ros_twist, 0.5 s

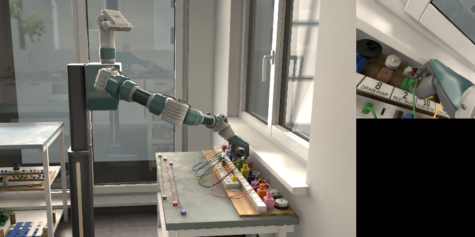R 691 -124 877, 7 6 -100, 99 -12 6, 12, tips 15 28 124, 15 66 125, 7 43 74, -10 40 66, -22 39 59. Base. Camera 187 -1806 1434, 11 97 -20, 99 -11 1

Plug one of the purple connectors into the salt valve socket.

twist: {linear: {x: -0.096, y: -0.107, z: 0.100}, angular: {x: -0.06, y: 0.00, z: 0.03}}
gripper: {position: 0.012}
thumb: {thumb_x: 0.000, thumb_y: 0.000, thumb_z: 0.000}
index: {index_x: 0.000, index_y: 0.000, index_z: 0.000}
middle: {middle_x: 0.000, middle_y: 0.000, middle_z: 0.000}
ring: {ring_x: 0.000, ring_y: 0.000, ring_z: 0.000}
little: {little_x: 0.000, little_y: 0.000, little_z: 0.000}
cmd_vel: {linear: {x: 0.000, y: 0.000}, angular: {z: 0.000}}
